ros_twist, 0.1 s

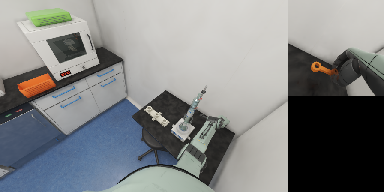R 780 -330 81, 14 -20 -97, 77 -60 24, 17, tips 19 37 148, 31 73 150, 8 73 149, -13 51 67. Base. Camera 104 31 931, 64 27 -72, 39 -92 0

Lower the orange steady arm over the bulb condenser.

twist: {linear: {x: -0.001, y: -0.001, z: 0.099}, angular: {x: 0.00, y: 0.00, z: 0.00}}
gripper: {position: 0.002}
thumb: {thumb_x: 0.000, thumb_y: 0.000, thumb_z: 0.000}
index: {index_x: 0.000, index_y: 0.000, index_z: 0.000}
middle: {middle_x: 0.000, middle_y: 0.000, middle_z: 0.000}
ring: {ring_x: 0.000, ring_y: 0.000, ring_z: 0.000}
cmd_vel: {linear: {x: 0.000, y: 0.000}, angular: {z: 0.00}}
